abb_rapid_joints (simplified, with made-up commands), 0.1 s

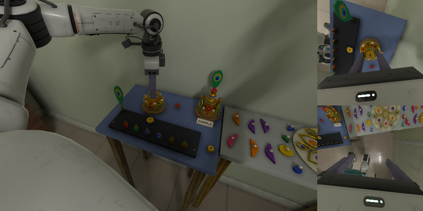R joints 155 25 -126 81 -35 102 -138, 404 -175 362, 0 0 -100, 0 -100 0, 128. L joints 116 56 -119 88 -76 83 -23, 497 368 73, 0 0 -100, 78 63 0, 44. Torso joints 216. Base. Head 38 43. Camera 135 52 438, 58 46 -68, 62 -78 0
T_ROB_R: MoveAbsJ [155.4,25.4,-125.9,80.7,-35.3,101.8,-138.2], v10, fine, tool0;
T_ROB_R: g_MoveTo 128.0;
T_ROB_L: MoveAbsJ [116.0,56.2,-119.2,88.4,-75.8,83.3,-23.1], v10, fine, tool0;
T_ROB_L: g_MoveTo 44.4;
Set_torso [215.9];
Set_base [0.0,0.0,0.0];
Set_head [38.4,42.7];

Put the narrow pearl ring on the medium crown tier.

T_ROB_R: MoveAbsJ [155.4,25.5,-125.9,80.7,-35.3,101.8,-138.2], v10, fine, tool0;
T_ROB_L: MoveAbsJ [117.1,56.1,-118.5,88.0,-75.3,85.0,-23.3], v50, fine, tool0;
Set_base [-0.1,0.0,0.0];
